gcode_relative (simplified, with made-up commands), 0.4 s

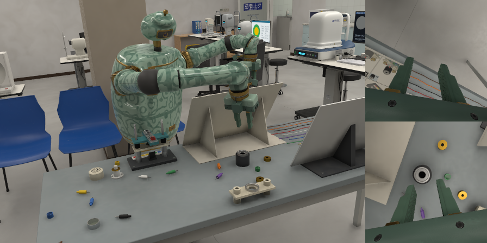R 619 -203 174, 3 26 -96, 100 -5 2, 34. L 469 278 201, 0 -1 -100, 36 93 -1, 41. Base. Camera 1016 -1264 603, -50 80 -34, 86 51 -7

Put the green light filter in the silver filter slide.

T1 G91 G1 X47.8 Y-10.0 Z-81.6 A4.0 B0.6 C-18.4 S33.6
